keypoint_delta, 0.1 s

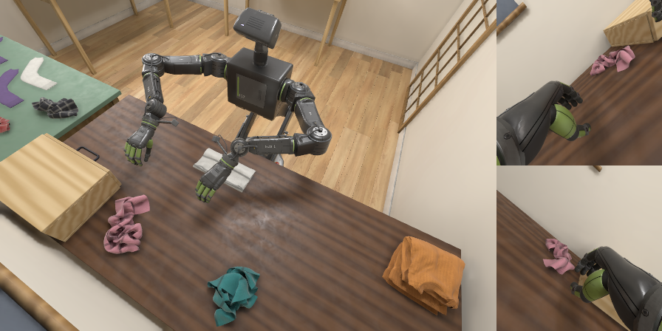R -398 766 527, -16 88 -45, -29 -48 -83, 24, tips 16 30 123, 21 67 125, 4 69 125, -13 72 121, -28 74 109. L -124 777 397, -23 94 -24, 65 33 69, 46, tips 15 -16 124, 21 -77 125, 4 -77 125, -13 -77 121, -27 -80 109. Base. Camera 886, 4 83 56, 100 -5 0

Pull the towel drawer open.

R473498522498501499490487484t499493502i500504501m500502501r500500500l500500500 L506500504507501506500500499t500500500i500500500m500500500r500500500l500500499 B500500500
